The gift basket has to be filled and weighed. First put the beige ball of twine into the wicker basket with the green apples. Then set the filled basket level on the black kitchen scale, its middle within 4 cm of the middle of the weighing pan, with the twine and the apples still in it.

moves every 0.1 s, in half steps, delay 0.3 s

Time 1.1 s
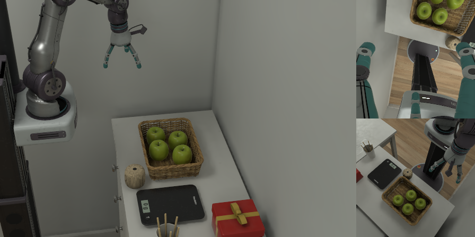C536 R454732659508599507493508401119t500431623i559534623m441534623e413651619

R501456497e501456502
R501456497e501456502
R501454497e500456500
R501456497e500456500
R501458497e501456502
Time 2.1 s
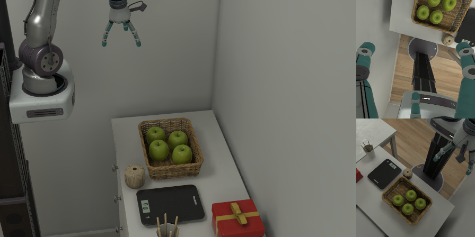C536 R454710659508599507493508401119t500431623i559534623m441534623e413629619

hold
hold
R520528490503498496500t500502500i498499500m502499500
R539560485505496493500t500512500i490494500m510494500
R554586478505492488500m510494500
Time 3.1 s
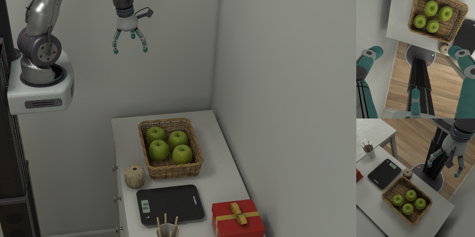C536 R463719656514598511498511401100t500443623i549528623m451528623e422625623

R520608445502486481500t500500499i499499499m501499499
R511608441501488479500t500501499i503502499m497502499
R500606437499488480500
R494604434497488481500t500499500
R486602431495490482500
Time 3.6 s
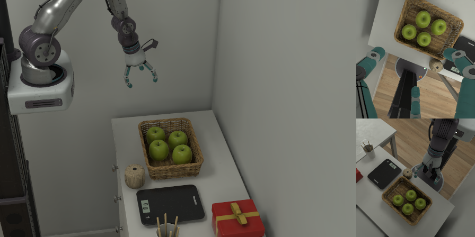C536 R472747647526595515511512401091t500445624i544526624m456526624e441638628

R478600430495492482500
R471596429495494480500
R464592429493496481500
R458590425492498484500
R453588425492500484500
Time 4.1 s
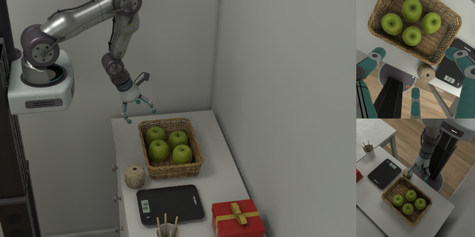C536 R470773632539591515521507403094t500446623i546527623m454527623e461666628

R450584427490504485500
R449578429490508485500
R452568437492510488500
R458554447491510491500
R472532467
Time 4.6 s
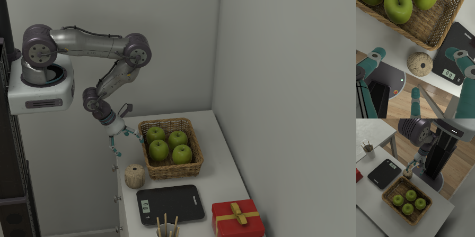C536 R460796615551585509523497403094t500446623i547527623m454527623e468705615

hold
hold
R502500499500500500500
hold
R508508498499498498500
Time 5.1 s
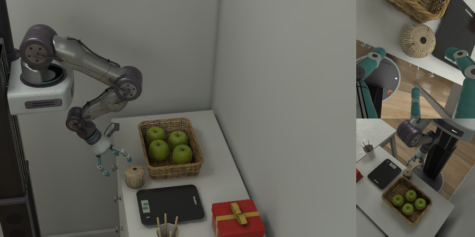C536 R451807604557582501516490402094t500446623i547527623m454527623e463724604

R522524500496494497500
R537542502496492496500
R547552503495490494500
R547552503495492494500
R542546503496494496500
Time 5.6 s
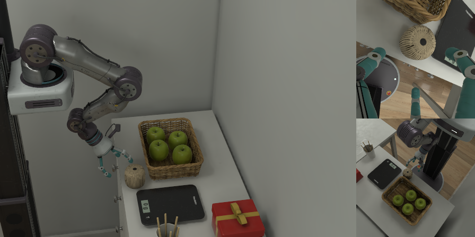C536 R453809604558581501518489402094t500446623i547527623m454527623e463724604

R532538502498496496500
R525530501
R518520500
R508510498
hold
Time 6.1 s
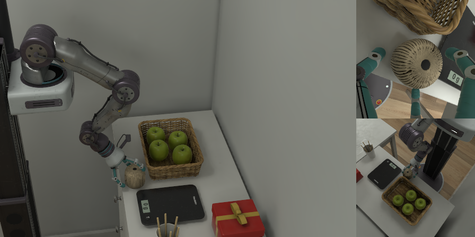C536 R464821605562579502523484404094t500446623i547527623m454527623e460729605

hold
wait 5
Rt500507500i495497500m505497500
hold
hold
Ri495497500m505497500
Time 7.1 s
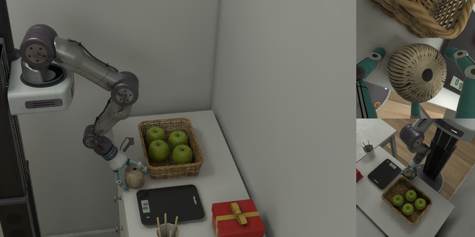C536 R467824605562579502523484404094t500446623i547527623m454527623e460730605

Ri495497500
Rt500501500m505497500
Rt500502500i495497500m505497500
Rt500503500i499500500
Rt500504500m499500500
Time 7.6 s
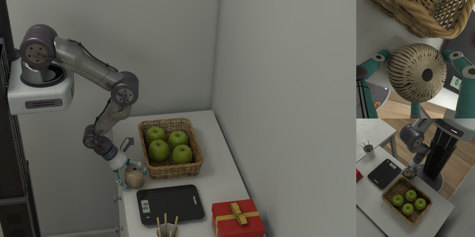C536 R467824605562579502523484404079t500453623i540523623m460523623e460730605

Rt500500499i498499500m502499500
Rt500504500i491495500m508495500
Rt500509499i485491498m515492498
Rt500512499i483490497m517490497
hold
hold
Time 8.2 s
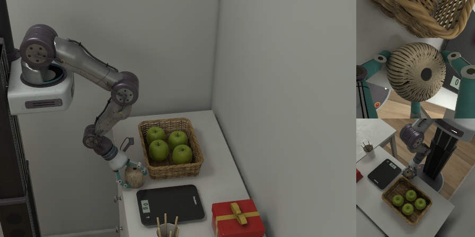C536 R467824605562579502523484404074t500455623i538522623m463521623e460730605

hold
R498488496
R496470497
R495446498
R493428499
R493414499
R496402500501500502500
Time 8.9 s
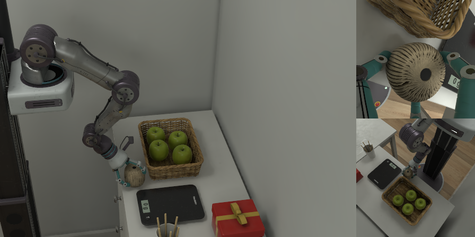C536 R466821605562579502523484404072t500455623i537521623m464521623e461728605

R517410507504502507500
R548434520509504513500
R575466534513508521500
R589492543514510524500
R591510544513514525500
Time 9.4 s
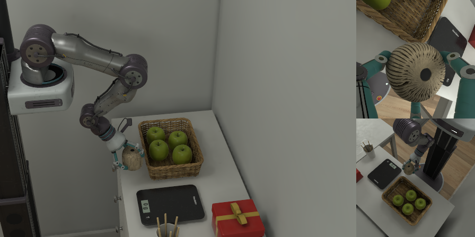C536 R466800606560580503523485404072t500455623i537521623m464521623e468711606

R586520542509514522500
R572522536508512521500
R557522529506510517500
R538516519504508512500
R518508509
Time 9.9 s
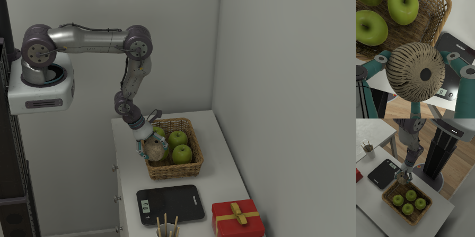C536 R486799616544589506515499401072t500455623i537521623m464521623e470692613

hold
hold
hold
hold
hold
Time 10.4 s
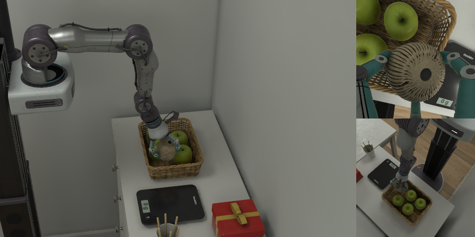C536 R495802620537593506510503401072t500455623i537521623m464521623e469693615

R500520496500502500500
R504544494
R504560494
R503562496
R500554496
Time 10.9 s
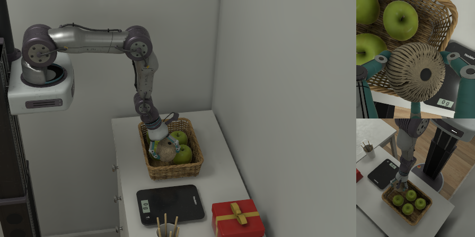C536 R495805620537593506509503400072t500455623i537521623m464521623e469694615

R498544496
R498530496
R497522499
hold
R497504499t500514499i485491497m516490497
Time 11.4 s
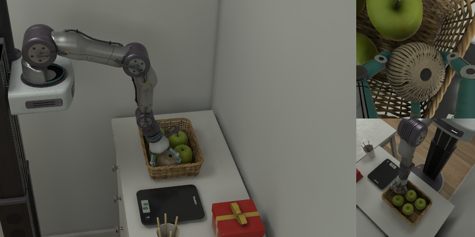C536 R496819620537593506509503400072t500455623i537521623m464521623e467708614

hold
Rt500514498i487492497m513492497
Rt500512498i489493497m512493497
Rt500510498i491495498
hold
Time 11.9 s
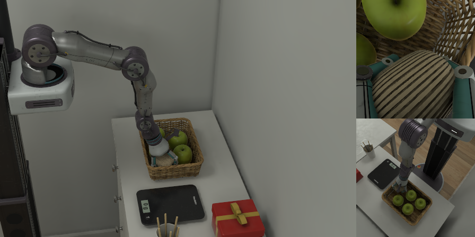C536 R496821620537593506509503400042t500467622i522513620m478513621e467712614

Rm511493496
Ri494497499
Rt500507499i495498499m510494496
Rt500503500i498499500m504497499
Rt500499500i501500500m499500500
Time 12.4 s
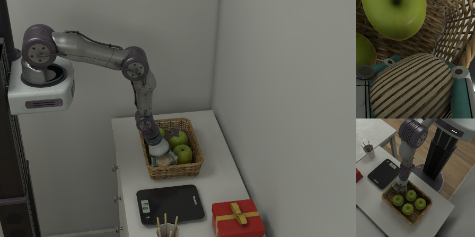C536 R496821620537593506509503400039t500469622i519511621m478513622e467712614

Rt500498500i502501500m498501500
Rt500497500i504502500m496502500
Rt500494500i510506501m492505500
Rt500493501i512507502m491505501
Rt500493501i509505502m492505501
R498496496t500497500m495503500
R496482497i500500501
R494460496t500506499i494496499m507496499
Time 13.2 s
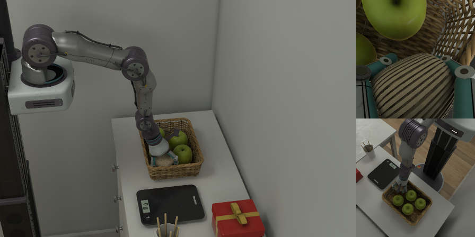C536 R496821620537593506509503400057t500462623i528516622m469518623e467712614

R487438496t500511499i488493498m515492498
R477422494t500514498i484491496m519489496
R471420492t500512498i487492496
R471426492t500508499i491495498m513492497
R479450493t500505500i494497499m510494498
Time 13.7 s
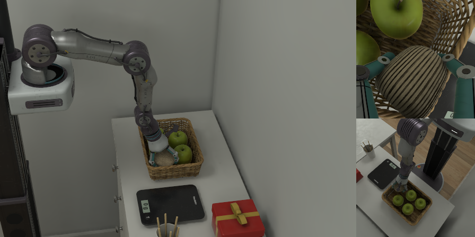C536 R495814620537593506509503400062t500461623i530517623m465520623e468705615

R489476496t500503501i496498500m508495499
Rt500502500i498499499m507496499
Rm506496499
Rm507495499
R491502504501496497500t500507499i493496499m511493498
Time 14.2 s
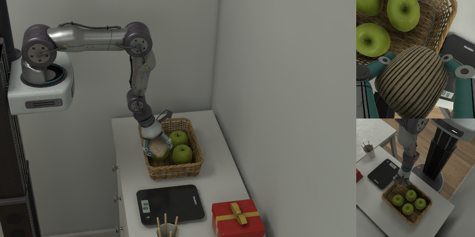C536 R489800619537593506509503400061t500461623i529517623m466520623e469690615

R472508525498484492500t500512498i488493497m516490496
R455514545498472487500i487493497m517489496
R446516556499464485500i487493497m517489496
R444516557498464483500m517489496
R446518556498464483500m517489496
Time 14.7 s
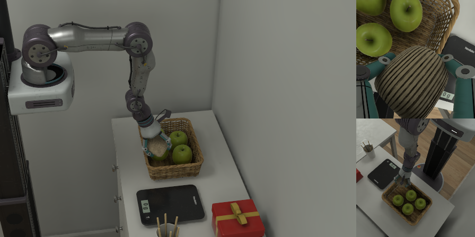C536 R488801621539592507513502401060t500462622i529517623m466520623e469691617

R447518556498464483500m517489496
R449516555501462484500
R450514552501464484500
R455514545500468487500
R463510534502476490500t500509499i494497498m515490496
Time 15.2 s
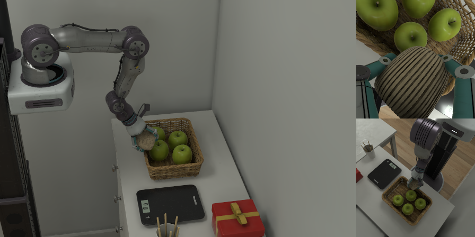C536 R476805635547586519543496410059t500462622i528516623m466519623e464702630

R480506519502486495500m515490496
R492500506i494497498m514490496
Ri494497498m514490496
Ri494497498m514489496
Rm514489496
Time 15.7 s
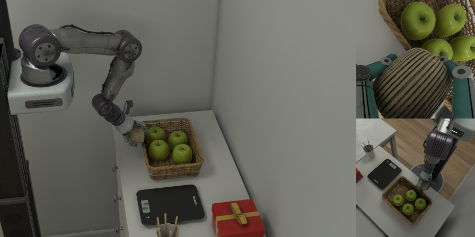C536 R466808646550581530562491422052t500464622i524514622m469518623e458710640

Rm514489496
Rm514489496
Rm514489496
R502498495500500500500m514488496
Rm513488496
R500500496m513488496
Rm513488496
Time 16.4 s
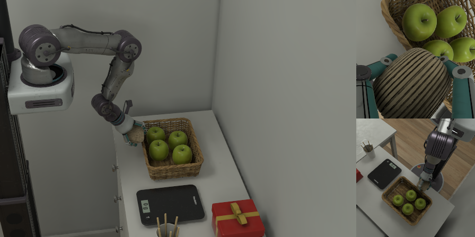C536 R466808646550581531562491422053t500464622i524514622m469518623e458710640

R500498496i495497499m513488496
R512482487500508504500m513487495
R527464478500518509500m514487495
R539458467503528514500m513487496
R547466461504534516500m512488496
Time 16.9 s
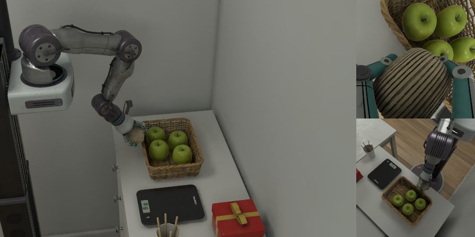C536 R466808646550581530562491422053t500464622i524514622m469518623e458710640

R552480456502536517500m512488496
R554490455502536517500m512487496
R552496456503536519500i496498499m512487496
R552496456503536519500m512487496
R554498455502536517500m512487496
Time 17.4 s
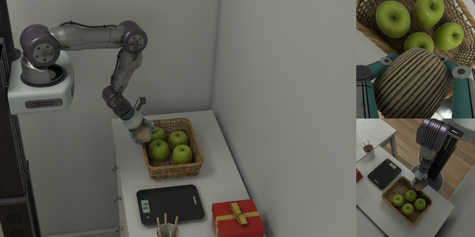C536 R476801639546586521543498410053t500464622i524514622m469518623e464697633

R554500452504536516500m512487496
R554514452504534516500m512487496
R553532453502534517500m512487496
R538560465502524513500m512487496
R521580478501514506500m512487496
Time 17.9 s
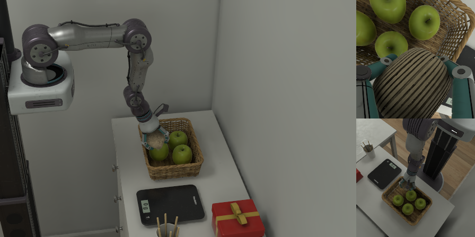C536 R489801628537592510514505401053t500464622i524514622m469518623e468691622

R504580489i497498499m512486495
R497568495m512486495
R496550497m512486495
R496536497m512486496
R497520499m512486496
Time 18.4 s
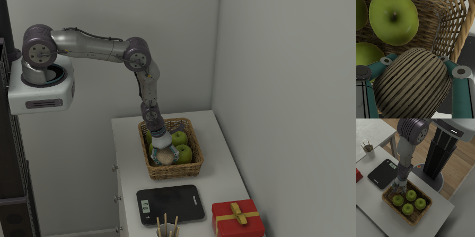C536 R497816621530595505495507400053t500465622i524514622m469518623e468706616

Rm512486496
Rm512486496
Rm512486495
Rm512486495
Rm512486496
